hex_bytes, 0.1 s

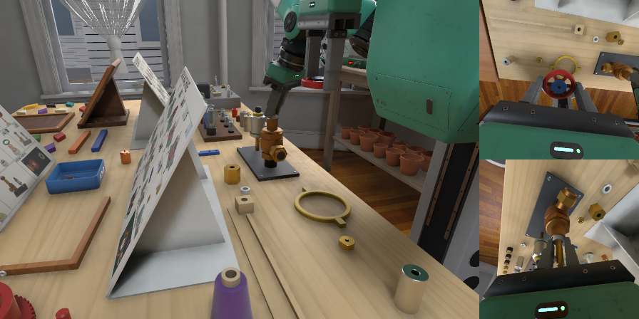R 82 187 737, -27 94 21, -60 0 -80, 20. L 130 73 495, 1 100 0, -20 0 98, 59. Base. Camera 344, 0 40 92, 100 0 0

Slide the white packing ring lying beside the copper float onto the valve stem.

800800800800800800FFF8008008008008008008E3800800800
